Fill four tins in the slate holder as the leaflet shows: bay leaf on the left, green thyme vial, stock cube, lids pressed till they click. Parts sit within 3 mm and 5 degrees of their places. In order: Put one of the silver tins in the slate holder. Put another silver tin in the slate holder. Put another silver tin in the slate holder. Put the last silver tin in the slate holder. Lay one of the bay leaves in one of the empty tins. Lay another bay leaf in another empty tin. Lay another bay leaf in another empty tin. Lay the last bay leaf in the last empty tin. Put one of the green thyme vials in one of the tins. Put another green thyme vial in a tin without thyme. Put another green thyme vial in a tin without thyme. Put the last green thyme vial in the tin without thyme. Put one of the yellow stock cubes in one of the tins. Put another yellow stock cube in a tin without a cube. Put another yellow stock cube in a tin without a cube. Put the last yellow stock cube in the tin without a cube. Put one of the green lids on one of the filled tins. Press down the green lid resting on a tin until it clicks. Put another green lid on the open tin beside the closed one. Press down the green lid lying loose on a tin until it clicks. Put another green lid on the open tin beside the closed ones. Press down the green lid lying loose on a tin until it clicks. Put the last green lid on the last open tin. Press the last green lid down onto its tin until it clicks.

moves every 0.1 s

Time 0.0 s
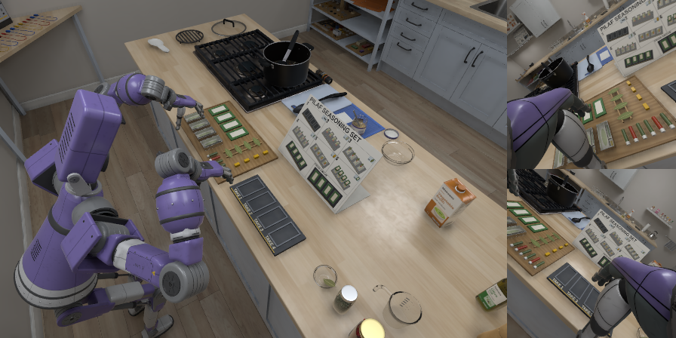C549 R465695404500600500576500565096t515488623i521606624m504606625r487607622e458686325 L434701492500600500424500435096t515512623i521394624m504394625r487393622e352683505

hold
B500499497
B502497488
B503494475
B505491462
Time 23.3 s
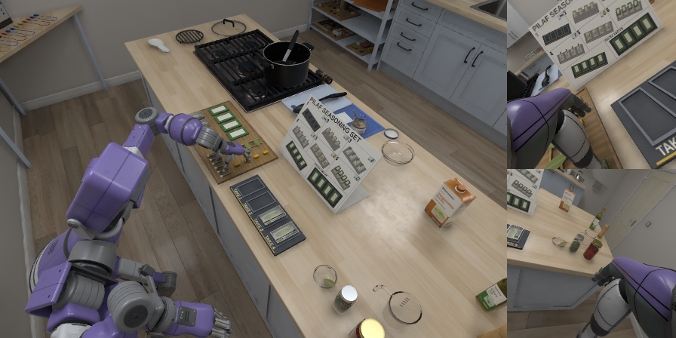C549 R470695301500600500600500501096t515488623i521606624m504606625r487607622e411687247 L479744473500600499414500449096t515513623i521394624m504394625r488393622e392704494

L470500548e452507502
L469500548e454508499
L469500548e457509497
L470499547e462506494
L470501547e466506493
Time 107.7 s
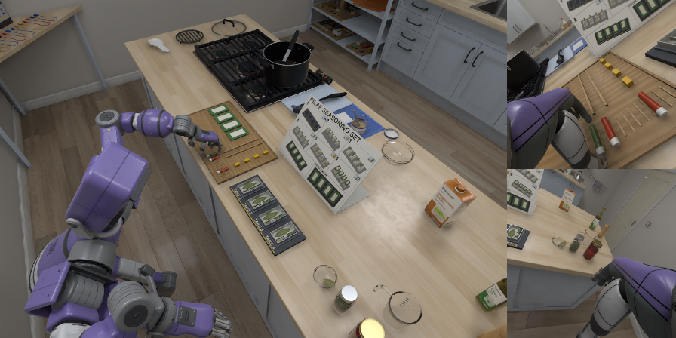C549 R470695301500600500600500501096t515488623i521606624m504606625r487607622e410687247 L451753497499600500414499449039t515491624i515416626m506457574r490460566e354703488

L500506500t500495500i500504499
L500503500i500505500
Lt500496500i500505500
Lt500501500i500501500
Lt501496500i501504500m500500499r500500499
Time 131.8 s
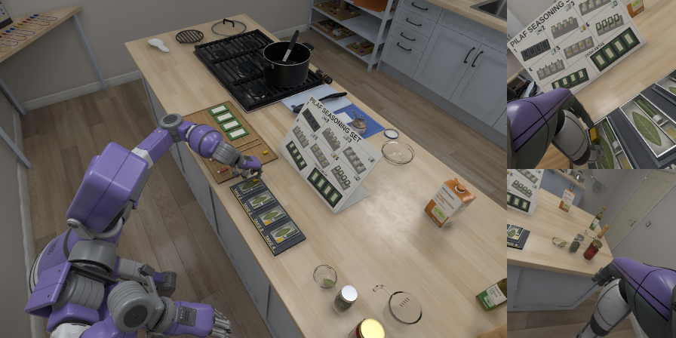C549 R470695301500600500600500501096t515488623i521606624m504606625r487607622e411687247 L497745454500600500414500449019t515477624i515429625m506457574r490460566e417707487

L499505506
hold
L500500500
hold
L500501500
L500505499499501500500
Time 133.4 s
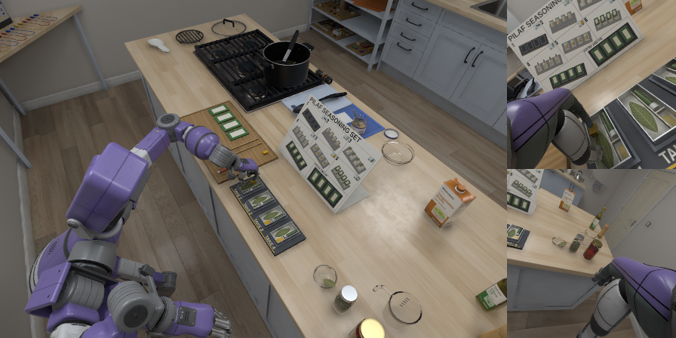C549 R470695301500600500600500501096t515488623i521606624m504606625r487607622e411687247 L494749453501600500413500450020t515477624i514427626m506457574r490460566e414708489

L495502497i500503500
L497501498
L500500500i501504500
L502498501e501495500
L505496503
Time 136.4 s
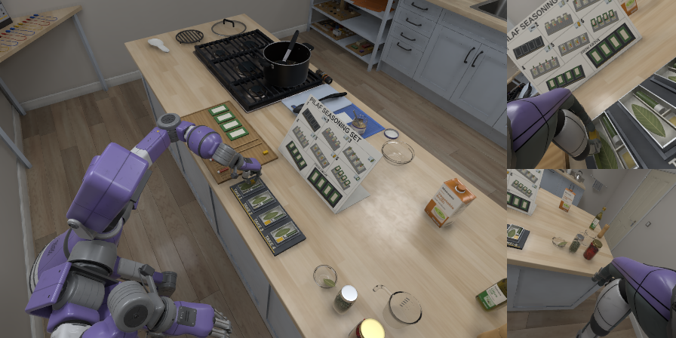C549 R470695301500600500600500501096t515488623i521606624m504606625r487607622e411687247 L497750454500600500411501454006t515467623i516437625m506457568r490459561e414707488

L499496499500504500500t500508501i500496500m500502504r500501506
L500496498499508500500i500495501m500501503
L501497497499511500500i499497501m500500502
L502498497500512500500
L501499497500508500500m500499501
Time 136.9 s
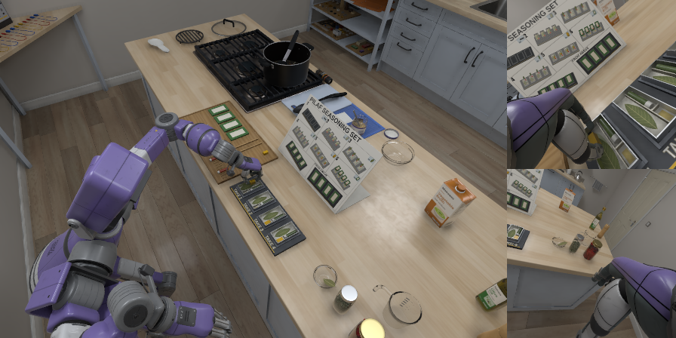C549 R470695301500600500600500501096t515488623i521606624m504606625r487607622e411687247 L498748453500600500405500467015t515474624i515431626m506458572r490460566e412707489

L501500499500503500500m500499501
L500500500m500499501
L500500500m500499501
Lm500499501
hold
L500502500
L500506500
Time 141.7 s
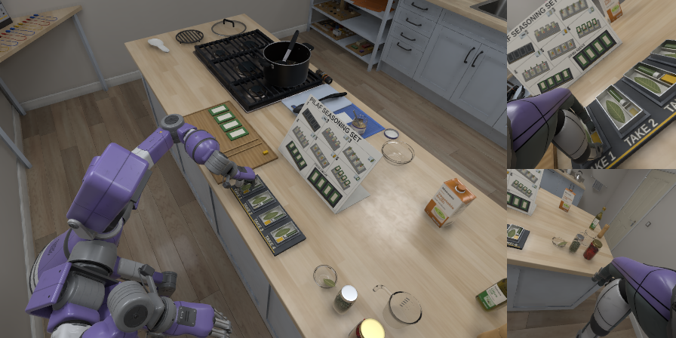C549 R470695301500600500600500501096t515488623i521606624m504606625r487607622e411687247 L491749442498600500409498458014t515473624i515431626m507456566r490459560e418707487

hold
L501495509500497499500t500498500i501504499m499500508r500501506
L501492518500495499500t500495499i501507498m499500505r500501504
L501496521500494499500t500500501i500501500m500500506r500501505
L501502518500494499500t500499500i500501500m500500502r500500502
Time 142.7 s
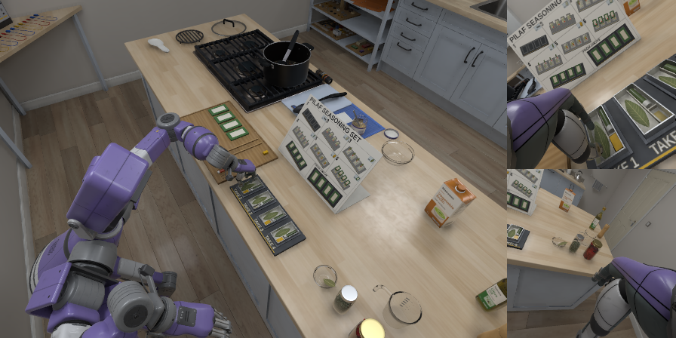C549 R470695301500600500600500501096t515488623i521606624m504606625r487607622e411687247 L492748450500600500414500450014t515473624i515433625m506456574r490460566e414707489

L501505500
L502509500501499499500
L502511500
L501510500
L500507500
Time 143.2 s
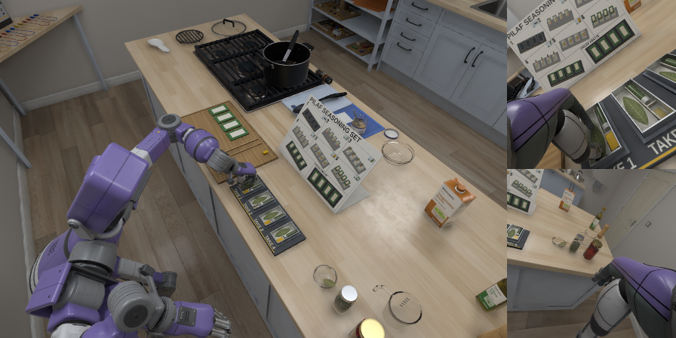C549 R470695301500600500600500501096t515488623i521606624m504606625r487607622e411687247 L492752450500600501414501449014t515473624i515433626m506457574r490460566e414708488

L500504500
L501503500
L502503501
L503503502
L505503503t500499500
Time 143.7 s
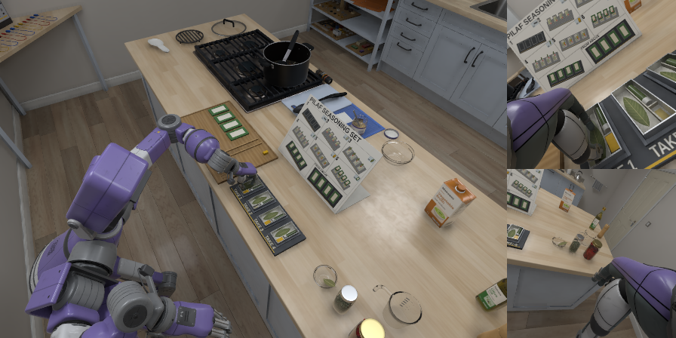C549 R470695301500600500600500501096t515488623i521606624m504606625r487607622e411687247 L493752451501600501414501449014t515475624i515434625m506457574r490460566e415708488

L506503503t500498500
L505503503i500499500
L503502502
Lt501496500
L501499500500500500500
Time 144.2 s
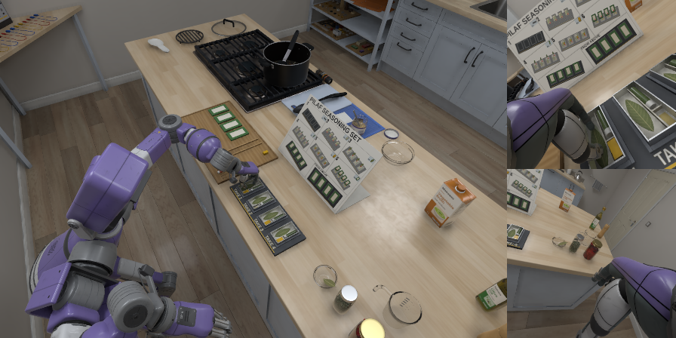C549 R470695301500600500600500501096t515488623i521606624m504606625r487607622e411687247 L495752452500600500414500449014t515474625i515433626m506457574r490460566e415708488

L501495500
L500488501t500499500
L499484501t500501500
L499488501
hold
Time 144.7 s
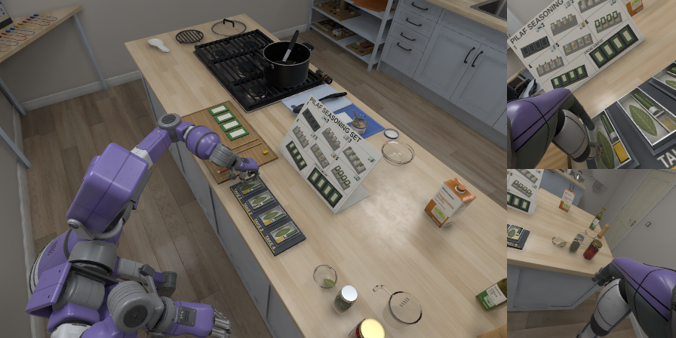C549 R470695301500600500600500501096t515488623i521606624m504606625r487607622e411687247 L495747452500600500414501449013t515473625i515433626m506457574r490460566e415707488

hold
hold
Lt504499500i500497500m500500501
Lt528486497i499477500m499500514r500501506
Lt546467485i503450492m497471546r498492533
Lt544450468i508437477m496418543r495450553
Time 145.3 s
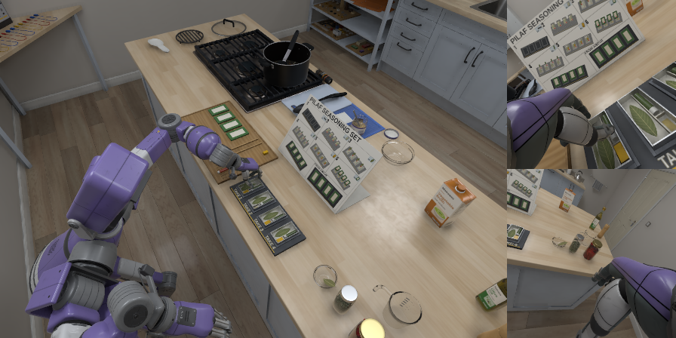C549 R470695301500600500600500501096t515488623i521606624m504606625r487607622e411687247 L495747452500600500414500449017t555451617i516394622m504443612r490458591e415707488

Lt518444458m498399511r492406530
Lt494455465i508479484m501428484r494407493
Lt488474478i505492493m502472483
Lt492492494i503497498m501495496r500484486
Lt495502505i502506506m500523514r501506505
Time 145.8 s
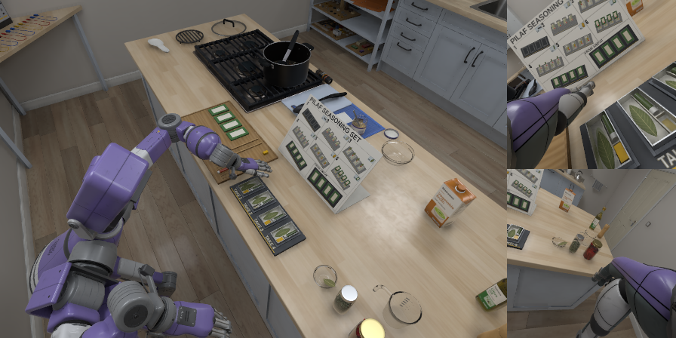C549 R470695301500600500600500501096t515488623i521606624m504606625r487607622e411687247 L495747452500600500414501449026t559398575i526360601m504354609r482357600e415707488

Lt494512514i503514512m501580512r503554522
Lt486518517i502523516m501602471r506596498
Lt477519513i502518511m501573443r507588454
Lt483512506i501511506m500525452r509545443
Lt490506502i500508504m500502481r502508464
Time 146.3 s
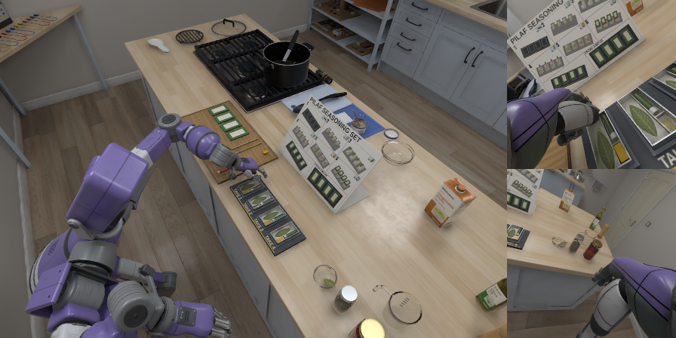C549 R470695301500600500600500501096t515488623i521606624m504606625r487607622e411687247 L495747452500600500414501449000t535419594i529385619m505461573r491463572e415707488

Lt498503500m500500493r499500490
Lt499502501m500499495r499499494
L497498501500501500500t500501500i500501500
L492494503500504500500t500501500
L488493504500509500500
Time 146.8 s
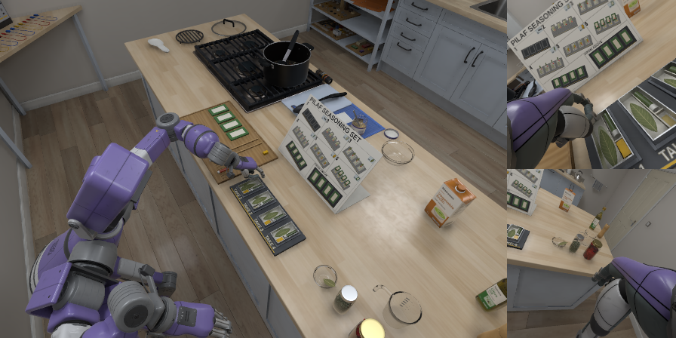C549 R470695301500600500600500501096t515488623i521606624m504606625r487607622e411687247 L493746453500600500412501453000t533422594i529390621m505460564r490462558e413707489

L486495505500514500500
L486498506500517500500
L487499506500518500500
L487500505500518500500
L486501505499518501500
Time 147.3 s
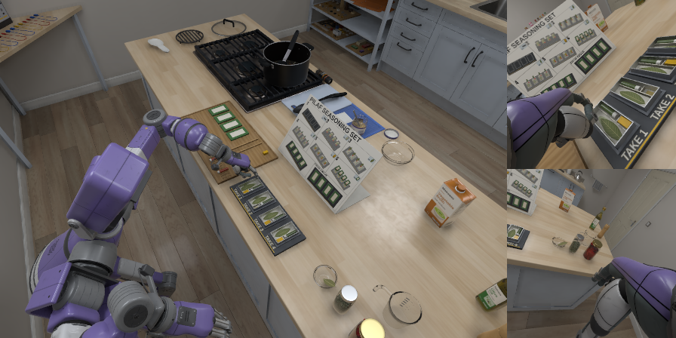C549 R470695301500600500600500501096t515488623i521606624m504606625r487607622e411687247 L486745455501600501402501482000t533422594i529390621m505460564r490462558e400706493

L486503505499518501500
L487505505500519500500
L488507505500519500500
L491510504500518500500
L494512503499515500500
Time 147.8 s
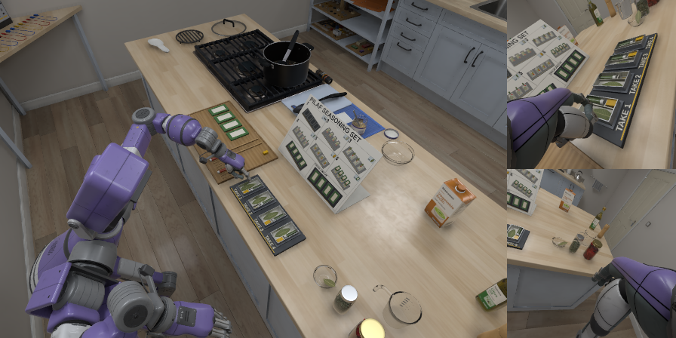C549 R470695301500600500600500501096t515488623i521606624m504606625r487607622e411687247 L480748458501600501401500513000t533422594i529390621m505460564r490462558e388705494

L497514501499512501500
L499511501500508500500
hold
hold
hold
hold
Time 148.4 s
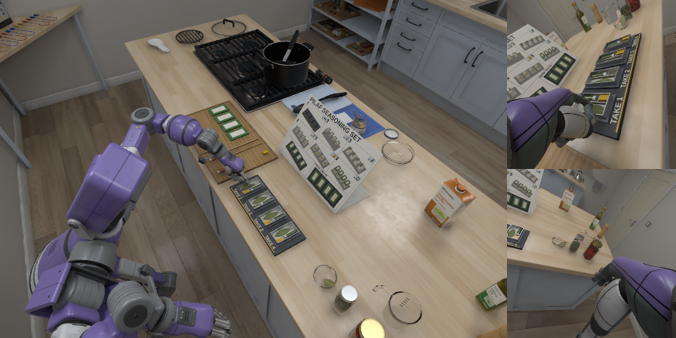C549 R470695301500600500600500501096t515488623i521606624m504606625r487607622e411687247 L479752458500600500403500525000t533422594i529390621m505460564r490462558e387705494

L500504500500500501500
L500507500
L500506500
L500503500
L500502500
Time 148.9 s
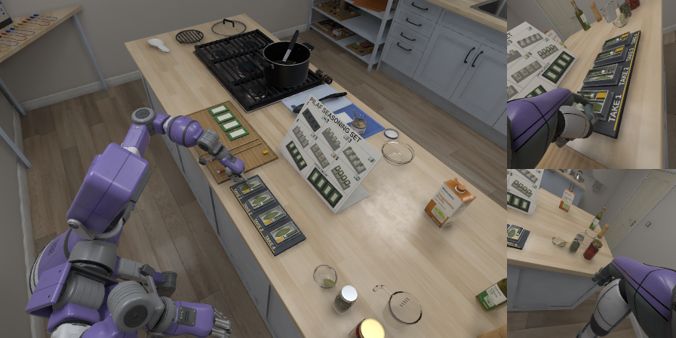C549 R470695301500600500600500501096t515488623i521606624m504606625r487607622e411687247 L479754458500600500403500525000t533422594i529390621m505460564r490462558e387705494

L501501500
L505501502
L509501504
L507501504i499500500
hold
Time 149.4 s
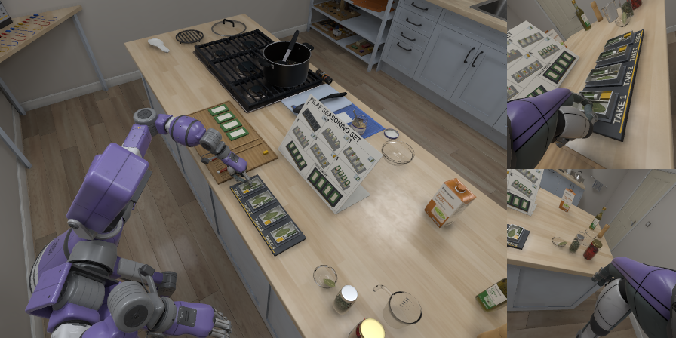C549 R470695301500600500600500501096t515488623i521606624m504606625r487607622e411687247 L481754459500600500403500525000t533422594i529390621m505460564r490462558e389705494

L500498501
L500494500
L501488500i499501501
L501483500i500501500
L500480500
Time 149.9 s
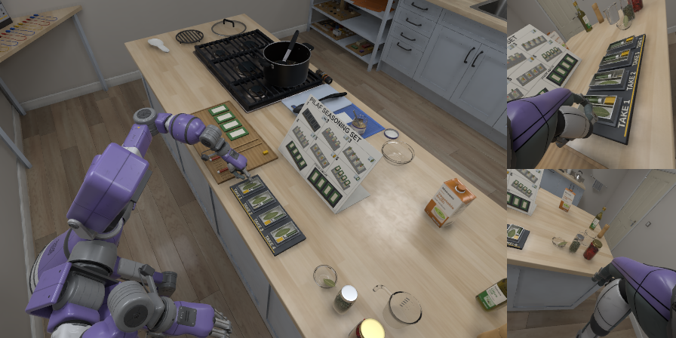C549 R470695301500600500600500501096t515488623i521606624m504606625r487607622e411687247 L482749459500600500403500525000t533422594i528391621m505460564r490462558e390705494

L500481500i501500500
L500487500
hold
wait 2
Lt500502502i499500500
Lt499514514i496501501m500499501r500500501
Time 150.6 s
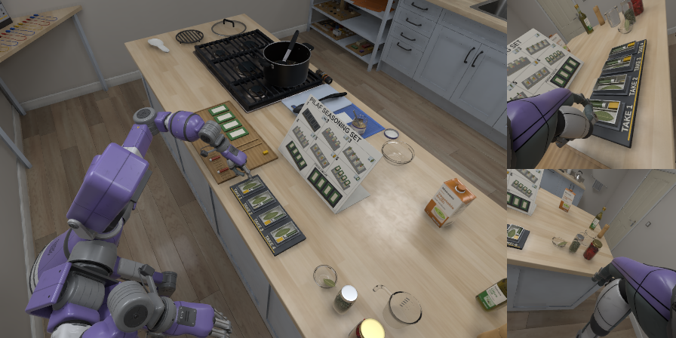C549 R470695301500600500600500501096t515488623i521606624m504606625r487607622e411687247 L482744459500600500403500525000t533424596i528390622m505460564r490462558e390704494

Lt494543530i493502502m501498505r500500503
Lt489566528i490504502m501498507r500499505
Lt487570513i493505502m501499506r501499505
Lt488543501i494502500m500498505r500498504
Lt493522497r500498503
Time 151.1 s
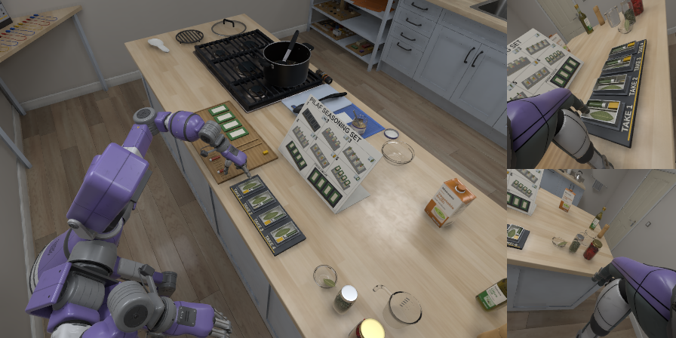C549 R470695301500600500600500501096t515488623i521606624m504606625r487607622e411687247 L482744459500600500403500525062t518503625i516396624m506457573r490460565e390704494

Lt496510498m500499502r500499502
Lt498507498
hold
Lt499497501i499501500
L505499506500498500500t500490501i500506500
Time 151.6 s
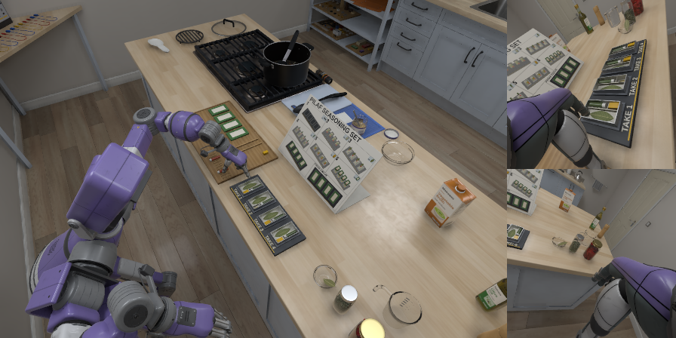C549 R470695301500600500600500501096t515488623i521606624m504606625r487607622e411687247 L482744459500600500403500525066t515509624i515401626m506457574r490460566e390704494

L512498515500495500500t500489501i500510500
L519498525500490500500t500489500i500509499
L523499530500485500500t500490500i500510500
L525500532500482500500t500489500i500512500
L525500532500482500500t500489500i500512500e516499498
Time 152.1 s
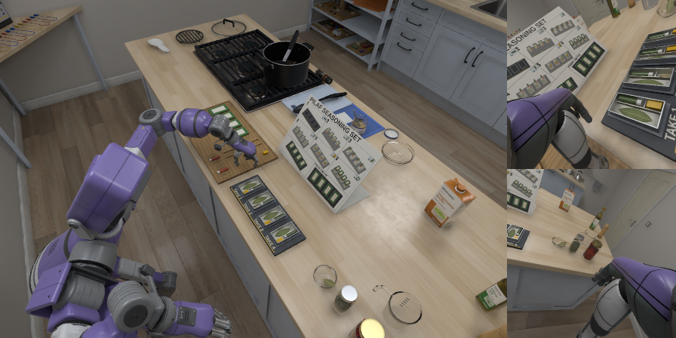C549 R470695301500600500600500501096t515488623i521606624m504606625r487607622e411687247 L492744474499600499400499502038t515491625i515419626m506457574r490460566e396705493

L525500533500481500500t500490500i500511500e518499498
L525500534501481499500t500491500i500505500e520499496
L525501533501481499500t500491500i500505500e521502495
L526500533501481499500t500499499i500505499m500500499r500500499e524499494
L526502533501480500500t500501500i500501500m500499500r500500499
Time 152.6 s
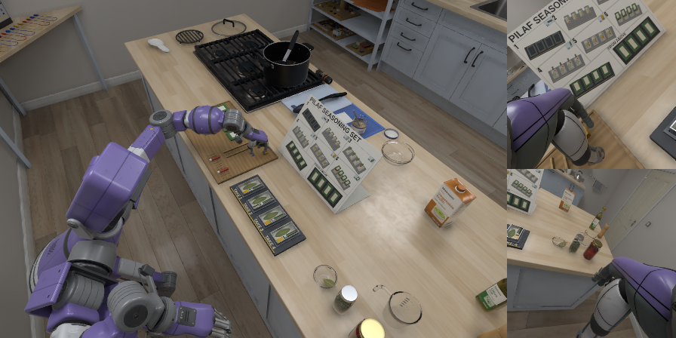C549 R470695301500600500600500501096t515488623i521606624m504606625r487607622e411687247 L505744491500600499405499468022t515480624i515429625m506457574r490460566e407705491

L525503532501481500500t500500499i500501500m500500501r499500500
L519508525501485500500t500494499i500504499m500500499r500500499
L512512516501490499500t500497500i500501500m500500501r500500501
L506510508501494499500t500498500i500502500m500499500r501500500
L502505503t500502501i500498501m500500501r500500501
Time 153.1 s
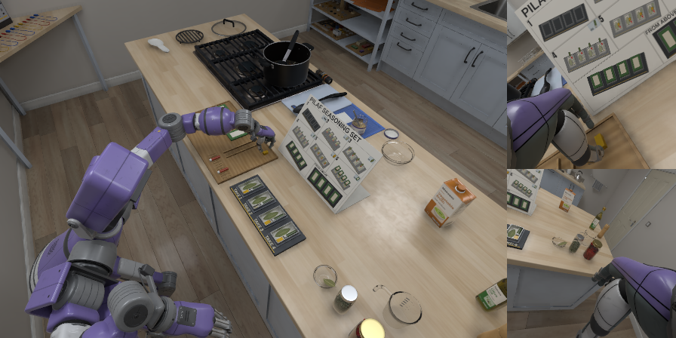C549 R470695301500600500600500501096t515488623i521606624m504606625r487607622e411687247 L513748501500600499414499449019t515477624i515430625m506456574r490460566e416706488

Lt500499500i500501500
Lt500500501i500499500
Lt500499500
L500503500
L500509500
L500511500
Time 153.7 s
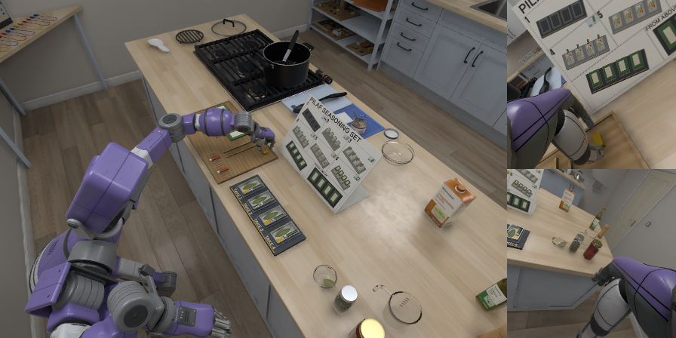C549 R470695301500600500600500501096t515488623i521606624m504606625r487607622e411687247 L513750501500600500414500449019t515477624i516429625m506457574r490460566e416707488

L500510500t500499500i500501500
L500507500t500495500i500504500
L500505500
Lt500496500i500505500
Lt500496500i500505500
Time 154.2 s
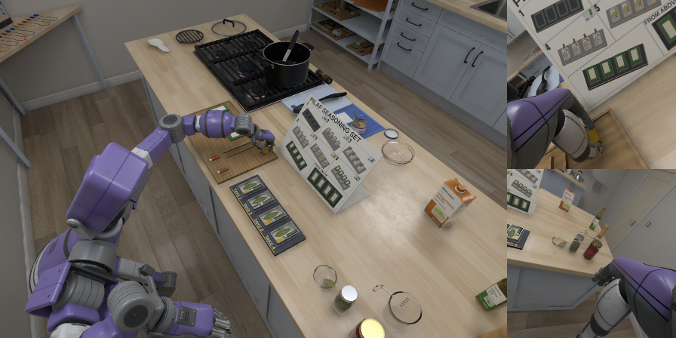C549 R470695301500600500600500501096t515488623i521606624m504606625r487607622e411687247 L513753501500600500414500449012t515472624i516434626m506457574r490460566e416708488

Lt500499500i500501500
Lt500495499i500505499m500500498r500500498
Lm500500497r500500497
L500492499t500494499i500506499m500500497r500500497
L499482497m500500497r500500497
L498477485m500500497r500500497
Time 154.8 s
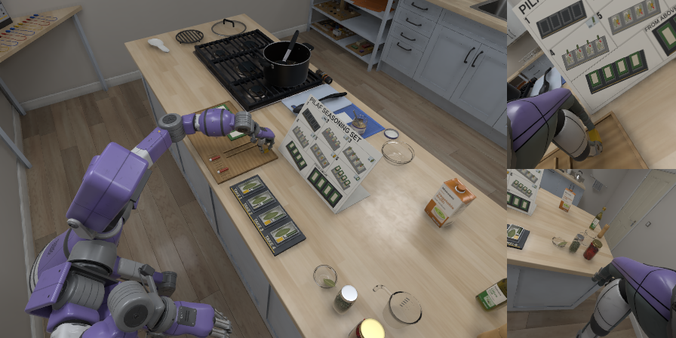C549 R470695301500600500600500501096t515488623i521606624m504606625r487607622e411687247 L512748500500600500414500449010t515471624i515435626m506456570r490460562e416707488

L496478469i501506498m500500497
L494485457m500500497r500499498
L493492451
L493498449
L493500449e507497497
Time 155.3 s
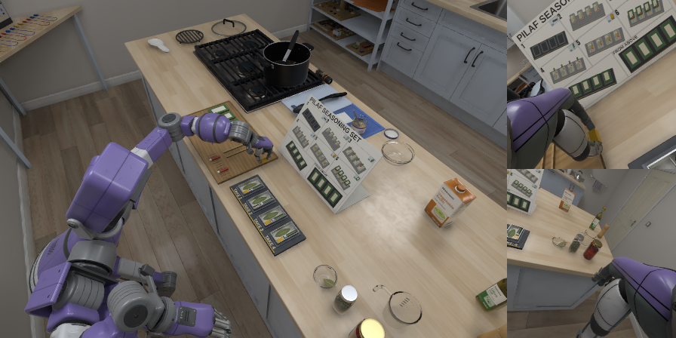C549 R470695301500600500600500501096t515488623i521606624m504606625r487607622e411687247 L510743479500600500414500449010t515471625i515436625m507456567r490459560e416706488

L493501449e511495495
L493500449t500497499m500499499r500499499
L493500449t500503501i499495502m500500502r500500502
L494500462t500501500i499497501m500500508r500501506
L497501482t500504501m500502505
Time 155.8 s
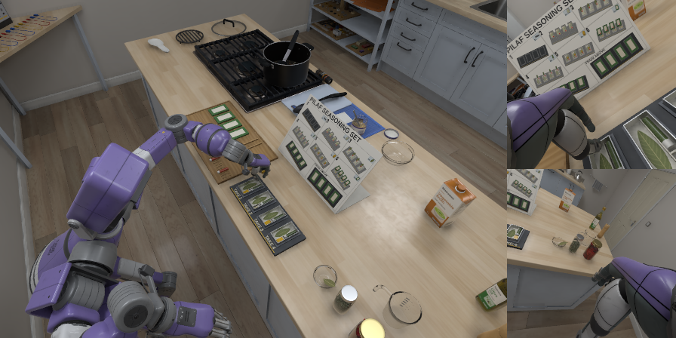C549 R470695301500600500600500501096t515488623i521606624m504606625r487607622e411687247 L506743453500600500414500449005t515467624i515437625m507457572r490459564e423705484

Lm500501503r500501504
L500500501m499499502
Lm499499502
L500500501t500503500i500497501
L502500508t500507500i500492501
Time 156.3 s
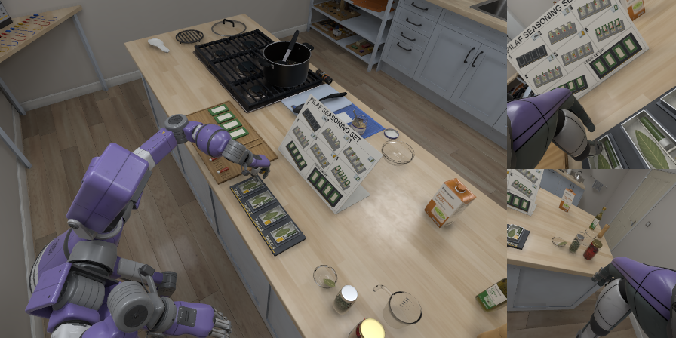C549 R470695301500600500600500501096t515488623i521606624m504606625r487607622e411687247 L506743453500600500414500449010t515471624i515436626m506457574r490460566e423705484

L503501519i500493500
L505501530
L507502539t500502500
L507507540500501500500
L506513537
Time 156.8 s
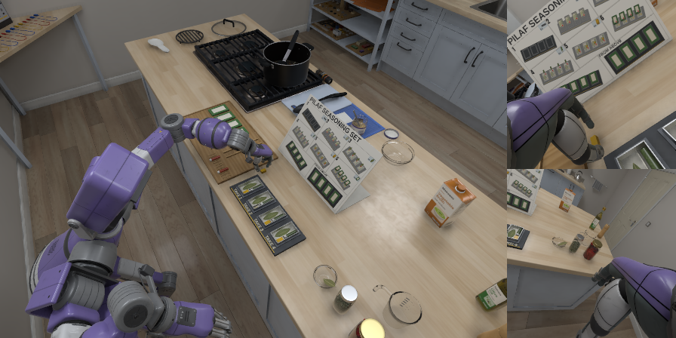C549 R470695301500600500600500501096t515488623i521606624m504606625r487607622e411687247 L509745470499600500413499450018t515477624i516430625m506457574r490460566e419706487

L504515523
L502515511
L501510502
hold
hold
L500500500
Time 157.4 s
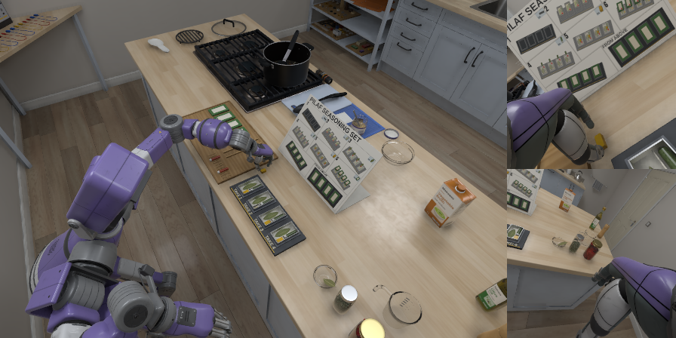C549 R470695301500600500600500501096t515488623i521606624m504606625r487607622e411687247 L510750475500600500413500450019t515477624i516430625m506457574r490460566e417708487

L500501500
L500505500
L500511501500500499500
L500512501
L500510500t500497500i499501500
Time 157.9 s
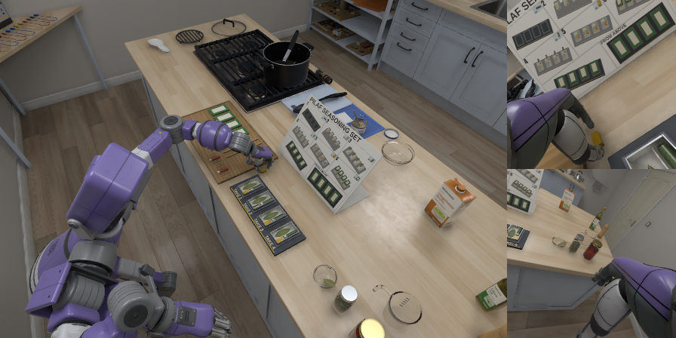C549 R470695301500600500600500501096t515488623i521606624m504606625r487607622e411687247 L510754475500600500413500450019t515477624i516430625m506457574r490460566e416709488

L500507500t500494500i499504500
L500504500i500504500
L500502500t500495500i500505500
Li500505500
Lt500498499i500502499
Lt501494498i501506498m500500498r500499498
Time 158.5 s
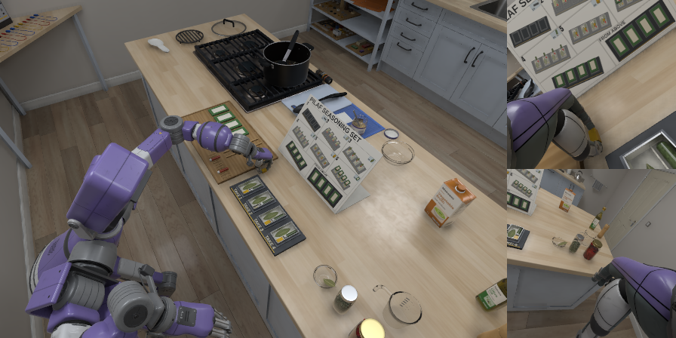C549 R470695301500600500600500501096t515488623i521606624m504606625r487607622e411687247 L510756475501600500413501450010t515471625i515434626m506457574r490460566e416709488

Lm500500497r500500497
Lt501493499i501506499m500500497r500500497
L500495500t500494499m500500497r500500497
L500485499m500500497r500500497e501492500
L499476493m500500497r500500497
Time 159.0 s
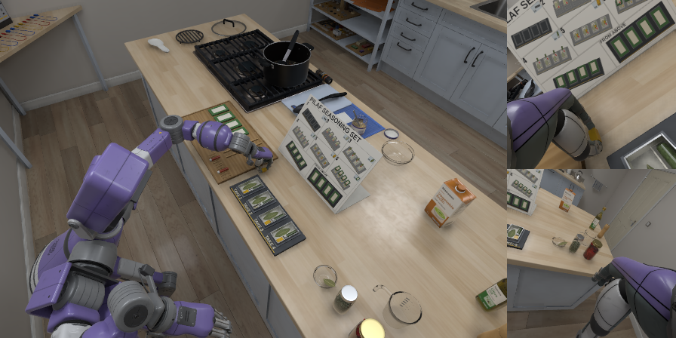C549 R470695301500600500600500501096t515488623i521606624m504606625r487607622e411688247 L510753475501600500413500450009t515470624i516435625m506456569r490460561e416708488

L496471481
L494476467m500500497r500499498
L493484457
L492494453
L492498450m500499498r500499499
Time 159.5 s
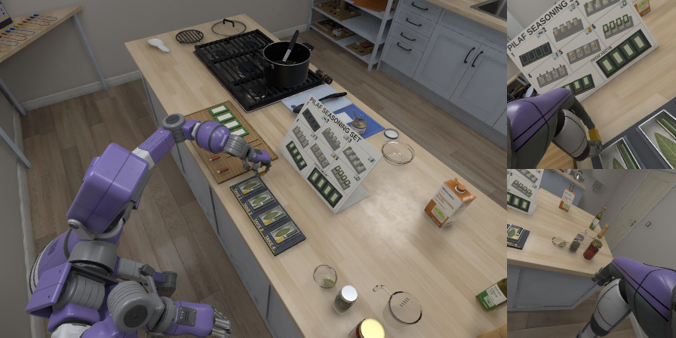C549 R470695301500600500600500501096t515488623i521606624m504606625r487607622e411688248 L507743458501600500413501450009t515470624i516435625m506456566r490459558e421706485

L492500449e522499487
L492501449e523496485
L492501452
L492501455
L493504462
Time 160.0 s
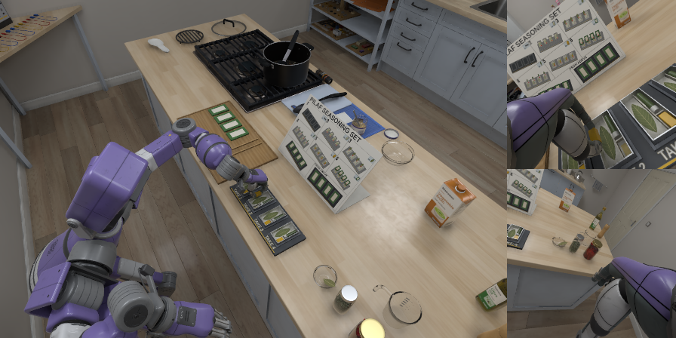C549 R470695301500600500600500501096t515488623i521606624m504606625r487607622e410687247 L503743432501600500413501450010t515470624i516435625m506455564r490458558e433705478

L496505474
L498505486
L499503494
hold
hold
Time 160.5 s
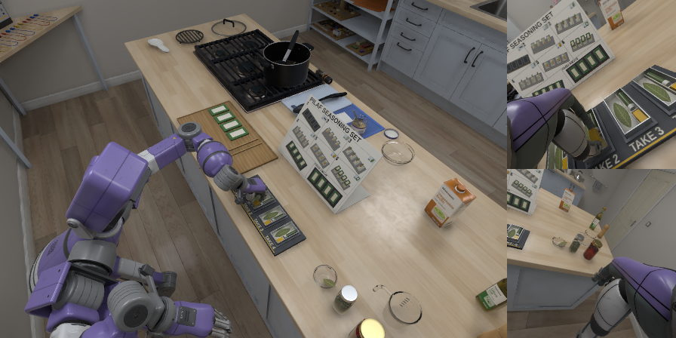C549 R470695301500600500600500501096t515488623i521606624m504606625r487607622e410687247 L502745424501600500413500450010t515470624i516435625m506455564r490458558e437706474

L500504500499499500500
L500508500499498499500
L500508500
L500505500t501496499i500505499
L500504500t500499500i500502500
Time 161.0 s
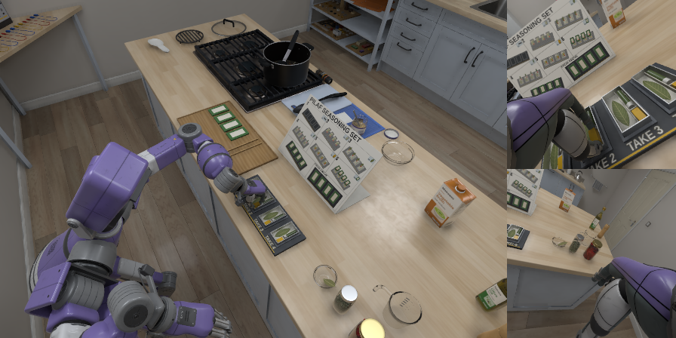C549 R470695301500600500600500501096t515488623i521606624m504606625r487607622e410687247 L502748424501600499414501449010t515470624i515435625m506455564r490458558e437708474

Lt500501500i500499500
Lt500501500
Lt500502500i500498500
Lt500502500i500497500
Lt500504500i500497500m500500501
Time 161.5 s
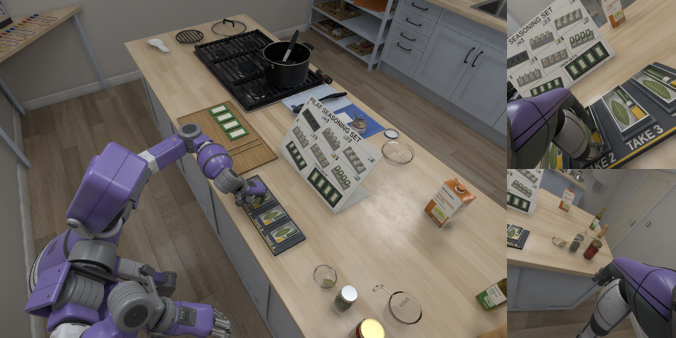C549 R470695301500600500600500501096t515488623i521606624m504606625r487607622e410687247 L502749424501600499414501449014t515472625i515432626m506455564r490458558e437708474

L500501500i500499500m500501505r500501504
L500499501m500501507r500501505
L499491501t500501500m500501507r500501506
L497481502t500501500m500500505r500501504e498489503
L490476509m500500502r500501503
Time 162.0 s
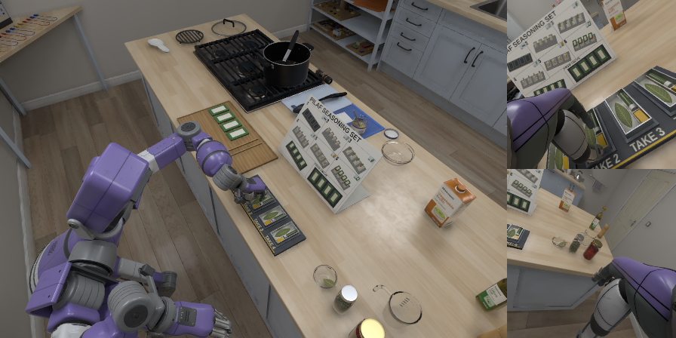C549 R470695301500600500600500501096t515488623i521606624m504606625r487607622e411687247 L501744425501600499414501449017t515476624i515430626m506457573r490460565e437706475

L482476519m500499502
L474482527
L469492530m500500501
L469498530
L473499527
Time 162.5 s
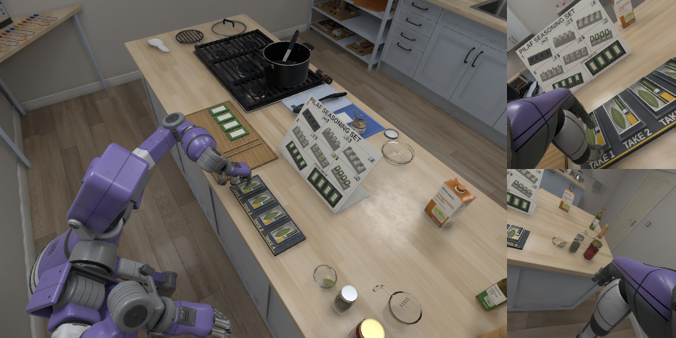C549 R470695301500600500600500501096t515488623i521606624m504606625r487607622e411688248 L486738439502600499414501449018t515476624i515431626m506457574r490460566e421704485

L480500521
L487500513
L494500506
L498500502
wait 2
Li500499500
Lt500504501i500494501m500500504
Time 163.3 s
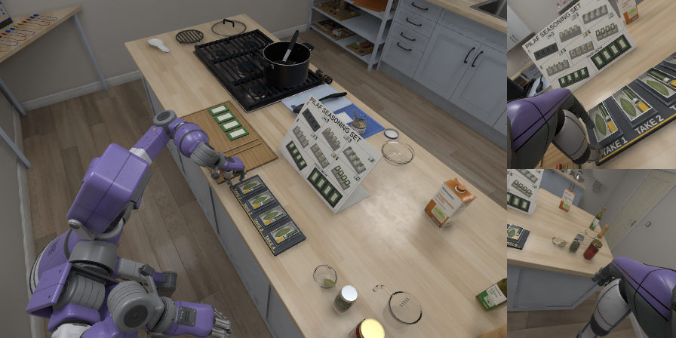C549 R470695301500600500600500501096t515488623i521606624m504606625r487607622e411688248 L481737444501600499414501449018t515476624i516430626m506457574r490460566e412704489

Lt500515502i502485502m499495523
Lt500527500i505473500m498472543
Lt500529498i506473498m499448543
Lt500521496i506483497m501446524
Lt500510498i504491498m502468506
